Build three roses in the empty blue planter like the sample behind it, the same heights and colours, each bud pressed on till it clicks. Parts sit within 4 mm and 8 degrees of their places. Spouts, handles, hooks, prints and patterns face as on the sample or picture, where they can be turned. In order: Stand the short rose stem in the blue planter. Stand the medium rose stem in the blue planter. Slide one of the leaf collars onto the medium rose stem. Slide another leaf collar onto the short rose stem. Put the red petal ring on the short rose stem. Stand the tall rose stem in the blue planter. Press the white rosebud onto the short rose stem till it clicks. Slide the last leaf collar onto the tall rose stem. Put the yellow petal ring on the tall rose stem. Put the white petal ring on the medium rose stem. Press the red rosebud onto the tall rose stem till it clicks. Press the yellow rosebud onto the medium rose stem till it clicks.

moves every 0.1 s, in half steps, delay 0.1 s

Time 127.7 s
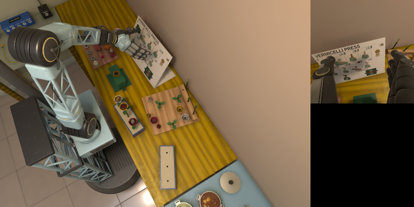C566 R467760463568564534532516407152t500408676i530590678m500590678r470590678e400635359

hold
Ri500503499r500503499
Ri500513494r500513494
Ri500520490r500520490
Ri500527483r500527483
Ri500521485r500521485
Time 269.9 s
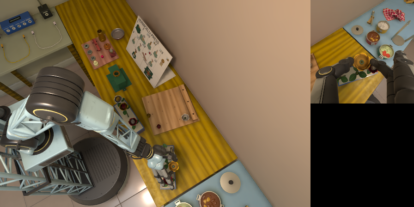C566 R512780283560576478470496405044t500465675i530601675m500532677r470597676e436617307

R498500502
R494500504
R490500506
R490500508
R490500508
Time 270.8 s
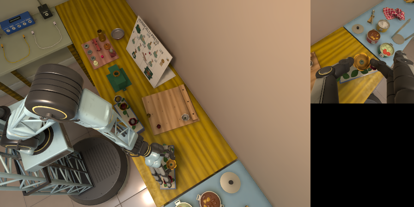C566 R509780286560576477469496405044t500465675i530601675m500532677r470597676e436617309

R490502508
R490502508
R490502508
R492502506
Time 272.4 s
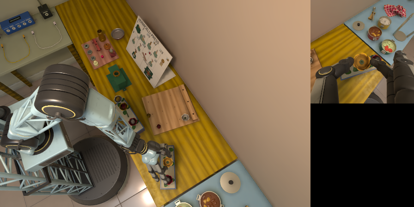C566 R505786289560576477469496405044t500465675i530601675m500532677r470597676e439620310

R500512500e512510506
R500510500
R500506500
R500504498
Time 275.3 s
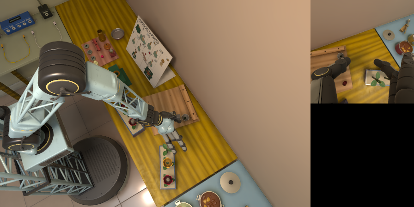C566 R525781337561580502508496400067t500454676i530618663m500545678r470624657e438620327

R538552590502470500500i500505496
R536562584502470498500i500505496e558562494
R534572576502470496500e564574486
R530582568504470496500e568582476
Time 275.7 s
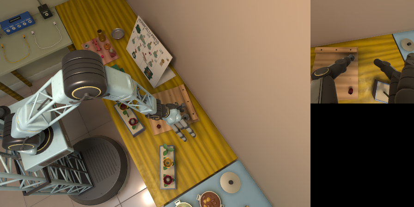C566 R533794356559579515530495405067t500454676i530623658m500545678r470624657e450633328

R526592556504470496500i500502498r500500499e572592466
R520600546504470496500
R514602532504474496500r500501499
R510596520504480496500i500503497
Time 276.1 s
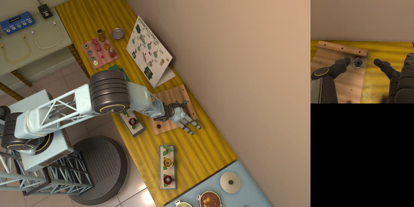C566 R537814367556578528549496413067t500454676i530623659m500545678r470624657e464653322

R506582512502488496500
R502568504502494498500
R500548502
R500530498
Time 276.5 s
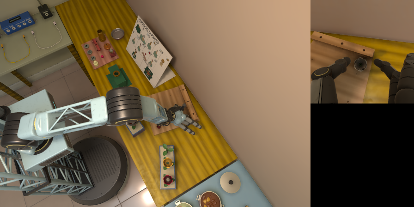C566 R538828369556577532554496416067t500454676i530622659m500545678r470625657e470666319

R500514498500500498500
hold
hold
hold
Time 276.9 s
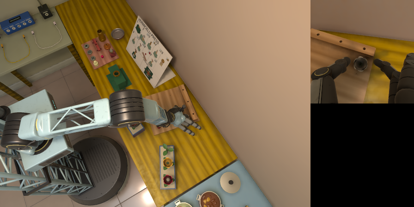C566 R538831369556576532554496416067t500454676i530622659m500545678r470625657e471670319

hold
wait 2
R498510502t500503500i500502498m500497500
R494522504t500505500m500495500
R496534502t500501500m500499500
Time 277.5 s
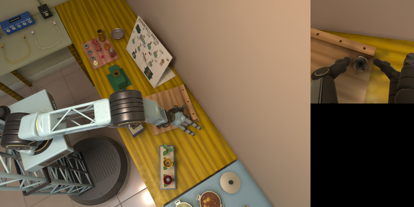C566 R538832369556576532554496416065t500455676i530622659m500543678r470625657e471670319

R498538500t500504500i500502498m500495500r500498502
R498534500t500501500i500503497m500499500r500500501e508530506
R500522500t500502500m500498500e506522504
R500512500t500505499i500502498m500493499r500497502e502508504
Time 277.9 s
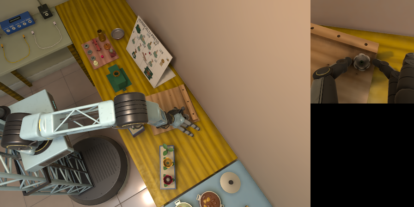C566 R538839369556576532554496416059t500457676i530621660m500540678r470625657e473677320

Rt500503500i500504496m500497500r500499500
R500502500t500504500m500496500r500502498
Rt500504501m500496501
Rt500504501
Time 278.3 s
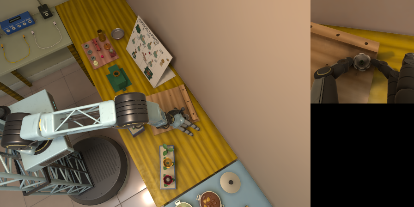C566 R538841369556576532554496416050t500461675i530620661m500535678r470620661e474678321

Rt500504500m500496500
Rt500502499i500504496m500496499r500503497
R500498500t500505498i500501499m500491497r500499500
R500492500t500508498i500496503m500486496r500495504
R500482500i500494505m500488497r500493505
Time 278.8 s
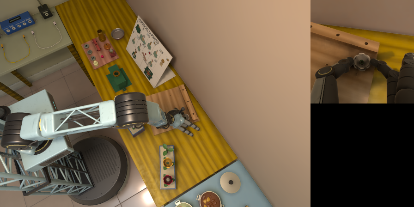C566 R538840369556576532554496416046t500463676i530618662m500533678r470618663e473678321

R498468500t500509498i500494504m500487497r500495504
R496456498500500502500i500496503r500497502
R494450492500502504500i500497502r500499501
R490452486500506504500i500495503
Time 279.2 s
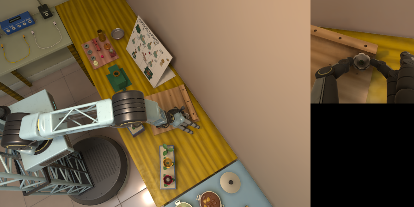C566 R537833369556577532554496416045t500464676i530611668m500532677r470610669e471670319

R492466488500508504500i500497502r500498501
R494480494500506504500i500497502
R498492498i500497502r500498501
Ri500498501r500496502
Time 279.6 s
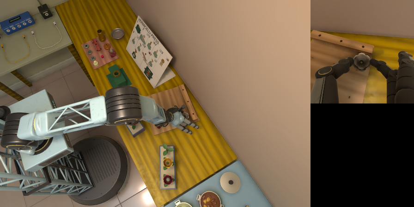C566 R536827367555578530550497414045t500464676i530607671m500532677r470607671e469664320

hold
Ri500499500r500495502
R498498498500502502500i500498501r500495502
R496492496502504502500i500497502r500495502
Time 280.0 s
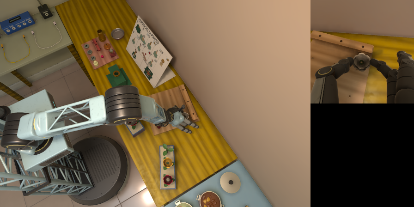C566 R536827366555578529550498413045t500464676i530604672m500532677r470601673e469664320

R494486492502508504500i500496502r500494503
R492478488500514508500
R490470488500520512500
R486464486500528514500i500498501
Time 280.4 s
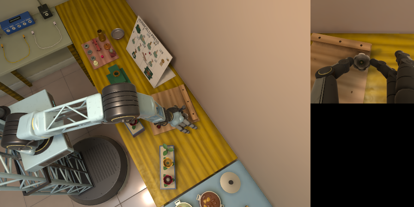C566 R534823364553580526543500410045t500464676i530600675m500532677r470595676e467660320

R484462482500532516500
R484460482500534516500
R484460480498536516500
R484462478498538516500
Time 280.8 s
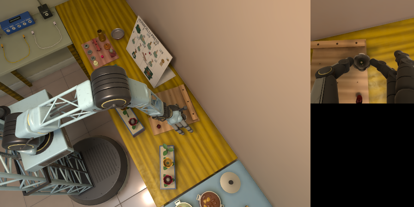C566 R530814360548587513517505402045t500464676i530598675m500532677r470595676e458647332

R482462480496538514500
R482462478496538512500
R482462478496536510500
R484466478496534510500
